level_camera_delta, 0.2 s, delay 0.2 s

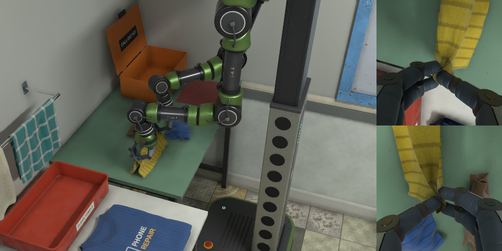R -123 1306 1693, -32 94 12, -89 -34 31, 0, tips 0 -6 142, 12 7 144, -12 7 144. L -194 1307 1503, -33 94 12, 88 35 -31, 0, tips 0 5 142, 12 -7 145, -12 -7 145. Base. Camera 1401, 1 60 80, 100 -1 0

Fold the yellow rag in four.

R460478515503500507500t500513494i500491496m500490496 L460476514502500507500t500488495i500511495m500512495 B500500500
